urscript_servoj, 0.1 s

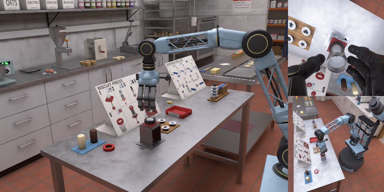R joints 3 19 17 80 -5 82 -89, 712 110 210, 0 0 -100, -21 98 0, 55, tips 0 -40 176, 30 38 178, 0 38 178, -30 38 178. Torso joints 227. Base. Camera 124 1245 661, 46 -84 -30, -88 -47 -3
servoj([0.0469, 0.3294, 0.2902, 1.3895, -0.0935, 1.4323, -1.5453])
rq_move(163)
set_thumb([0.000, -0.040, 0.176])
set_index([0.030, 0.038, 0.178])
set_middle([0.000, 0.038, 0.178])
set_ring([-0.030, 0.038, 0.178])
set_torso([0.227])
set_base([0.000, 0.000, 0.0000])

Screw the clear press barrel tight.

servoj([0.0493, 0.3300, 0.2935, 1.3902, -0.0947, 1.4323, -1.5680])
set_index([0.030, 0.037, 0.178])
set_middle([0.000, 0.039, 0.178])
set_base([0.000, 0.000, -0.0003])
